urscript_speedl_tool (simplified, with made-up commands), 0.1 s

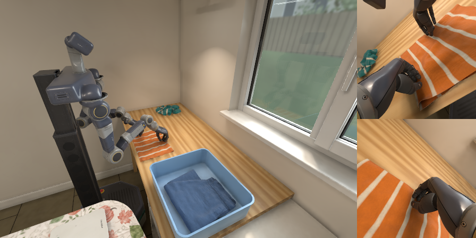R -130 726 1053, -4 100 2, 88 3 48, 6, tips 15 36 124, 21 57 125, 4 57 125, -13 58 122, -28 60 109. L -321 726 1117, -1 100 -4, -94 -3 -35, 6, tips 15 -36 125, 21 -58 125, 5 -57 125, -12 -58 122, -28 -60 109. Base. Camera 1542, 0 46 89, 100 0 0

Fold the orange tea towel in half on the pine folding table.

right: speedl(in_tool([0.000, 0.000, 0.000, 0.00, 0.00, 0.00]), a=5)
right: rq_move(235)
right: set_thumb([0.000, 0.000, 0.000])
right: set_index([0.000, 0.000, 0.000])
right: set_middle([0.000, 0.000, 0.000])
right: set_ring([0.000, 0.000, 0.000])
right: set_little([0.000, 0.000, 0.000])
left: speedl(in_tool([0.000, 0.000, 0.000, 0.00, 0.00, 0.00]), a=5)
left: rq_move(236)
left: set_thumb([0.000, 0.000, 0.000])
left: set_index([0.000, 0.000, 0.000])
left: set_middle([-0.012, -0.018, 0.014])
left: set_ring([0.000, 0.000, 0.000])
left: set_little([0.000, 0.000, 0.000])
set_base([0.000, 0.000, 0.00])
